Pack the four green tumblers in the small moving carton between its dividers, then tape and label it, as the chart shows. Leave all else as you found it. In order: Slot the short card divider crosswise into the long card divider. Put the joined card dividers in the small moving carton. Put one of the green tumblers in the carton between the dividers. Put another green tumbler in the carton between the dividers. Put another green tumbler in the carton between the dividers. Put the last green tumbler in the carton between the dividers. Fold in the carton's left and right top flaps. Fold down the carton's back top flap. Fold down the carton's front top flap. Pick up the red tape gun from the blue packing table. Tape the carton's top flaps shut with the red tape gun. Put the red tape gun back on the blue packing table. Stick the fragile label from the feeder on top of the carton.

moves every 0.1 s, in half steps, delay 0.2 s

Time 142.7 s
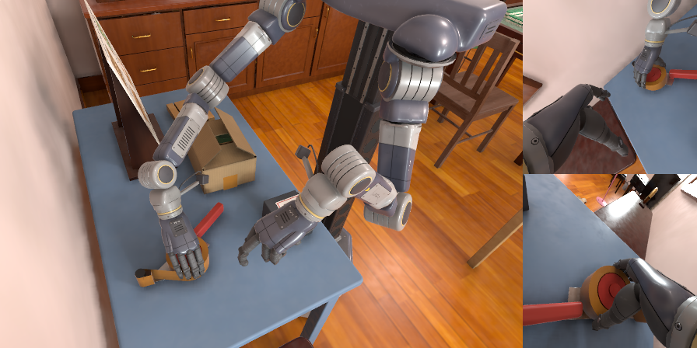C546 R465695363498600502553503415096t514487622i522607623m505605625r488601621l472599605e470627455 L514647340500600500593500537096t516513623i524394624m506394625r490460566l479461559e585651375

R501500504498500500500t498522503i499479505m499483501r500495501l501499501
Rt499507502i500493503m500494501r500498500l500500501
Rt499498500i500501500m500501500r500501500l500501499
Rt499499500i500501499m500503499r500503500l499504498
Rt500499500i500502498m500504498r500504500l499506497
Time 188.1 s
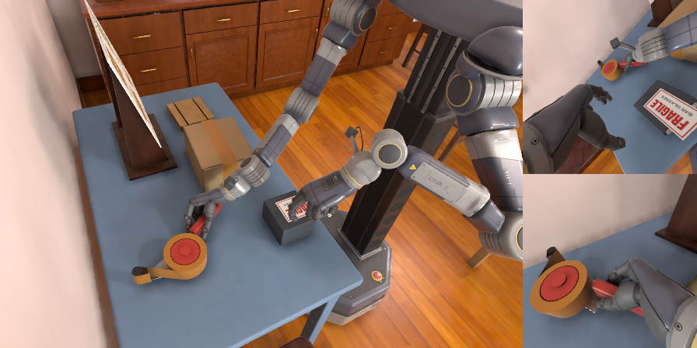C546 R466697384479574436406502534023t518518628i522561626m507552621r490535608l479535596e541651475 L541657373499600500598501521080t515501624i523406626m506406625r490460566l478460559e633630344

Rt498491494i498521498m498529502r497543509l493545509
R501500504500502500500t499496498i498510500m497519501r500522504l494528503
Rt499501500i499501500m497504501r501509501l498510500
Rm498497501r501500501
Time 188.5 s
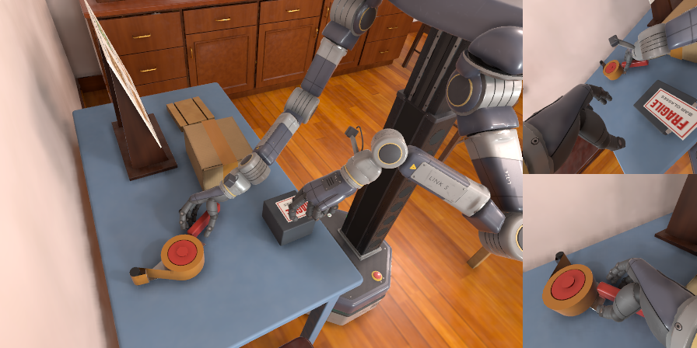C546 R466696384478574436406502534057t515510623i522582625m507582624r486578620l473578609e541651476 L541657373499600500598501521080t515501624i523406626m506406625r490460566l478460559e633630344

Rt500503500
Rt500502500
R504500503m500499500
hold
R502500502
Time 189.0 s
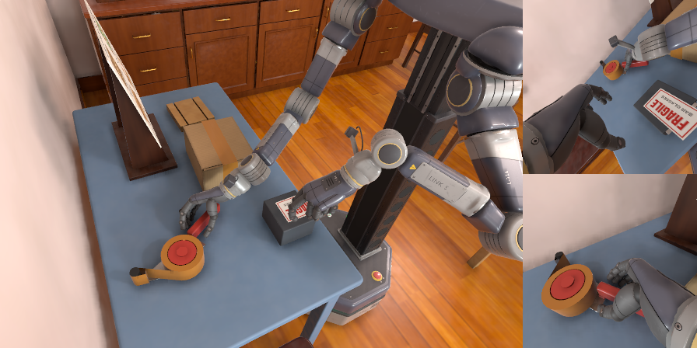C546 R466696384478574436406502534053t515513624i521581625m504581625r488580621l472583609e541651476 L541657373499600500598501521080t515501624i523406626m506406625r490460566l478460559e633630343

hold
Rr500501500
hold
R502488502t500491500i500508500m500508500r500509500l501505500
R502468502t500483500i500516500m500517500r500517500l501512498
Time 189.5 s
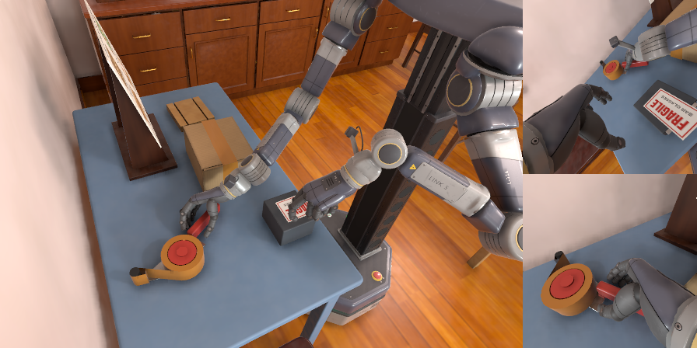C546 R466696384478574436406502534052t515513624i521581625m504581625r487581621l472583609e541651476 L541657373499600500598501521080t515501624i523406626m506406625r490460566l478460559e633630343

R503442507t501478499i500523499m500523500r500521500l500516495
R504416511t500475494i500525494m500524496r500520497l499522489e495500513
R505400513t500478492i500521491m500525490r500525490l499522486
R505394515t502482491i500515491
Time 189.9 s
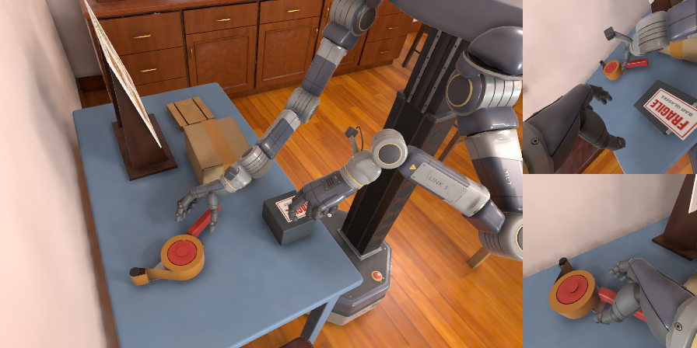C546 R466687385478574436406502534092t515494624i521602625m504601626r487601622l473597606e542651476 L541657373499600500598501521080t515501624i523406626m506406625r490460566l478460559e633630344

R503406513504492503500t500490494i500509494r500511494
R502430509507480506500t499495497r500504498l500504496
R503450515511472508500
R507462534512470509500
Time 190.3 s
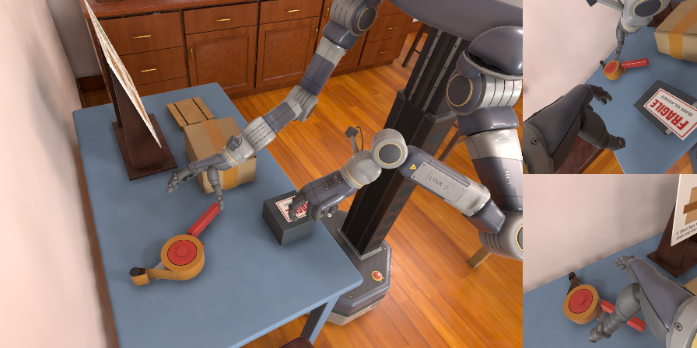C546 R467666387480575437405500530096t516473615i521620615m504622616r487621612l472616593e540651478 L541657373499600500598501521080t515501624i523406626m506406625r490460566l478460559e633630344

R512470558512468509500
R516470581512466509500
R514470589512466509500
R507472581512468509500
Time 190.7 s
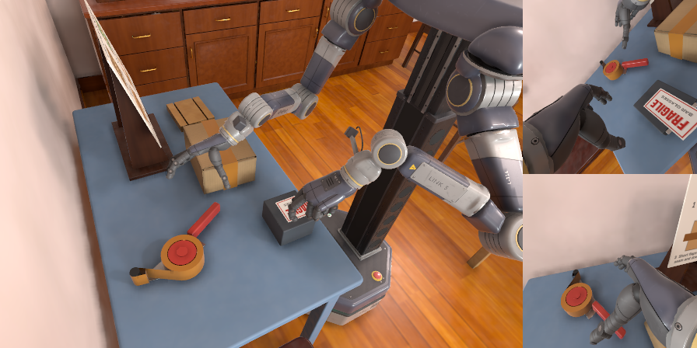C546 R469658396489579440401492507096t515472614i521621614m504622616r487622612l472617592e541652484 L541657373499600500598501521080t515501624i523406626m506406625r490460566l478460559e633630344

R497476571514466509500
R491478561514466509500
R485476554514466511500e474492525
R483478552514466509500
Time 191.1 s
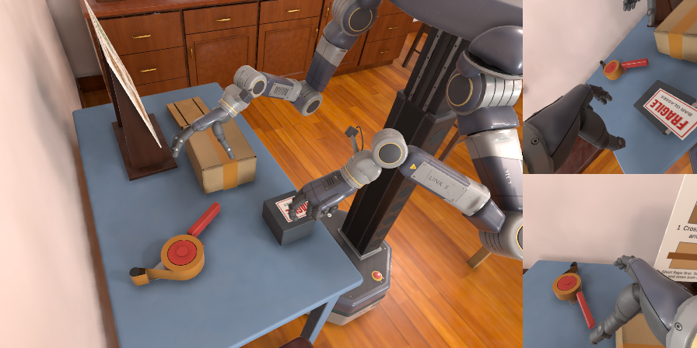C546 R470653414498585447403485480096t514472614i521621614m504622616r487622612l472617592e546655492 L541657373499600500598501521080t515501624i523406626m506406625r490460566l478460559e633630344

R481480549514468509500
R480480545512468509500
R478480544512466509500
R478480544512466509500
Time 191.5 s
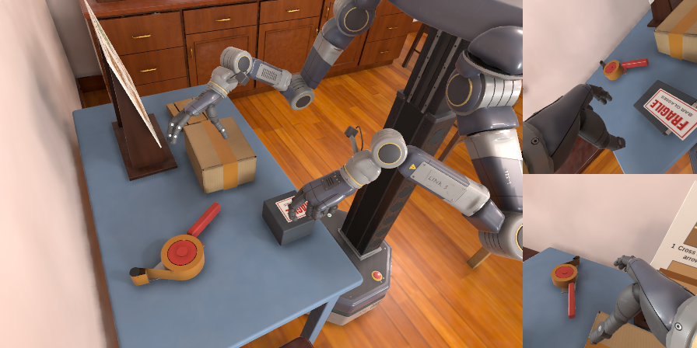C546 R466648426504590457414482452096t514472614i521621614m504622616r487623612l472617592e538651498 L541657373499600500598501521080t515501624i523406626m506406625r490460566l478460559e633630343

R480478545512468509500l500501499
R480478545514468509500
R480480545514466509500
R481480543512466509500
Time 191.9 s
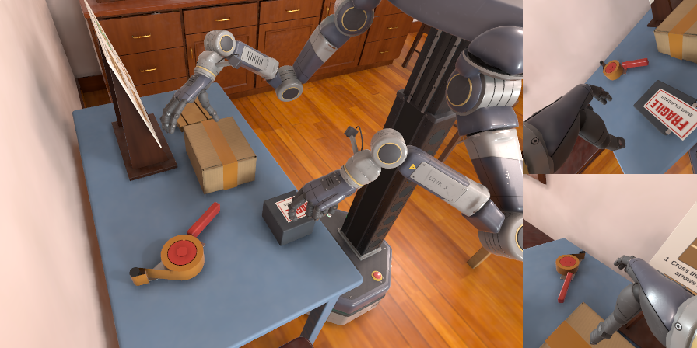C546 R462644435508594467428482433096t514472614i521621614m504622616r487623612l472617592e530647502 L541657373499600500598501521080t515501624i523406626m506406625r490460566l478460559e633630343

R480480545512468511500
R480480545512468511500
R480480545514468509500
R481480543514468509500
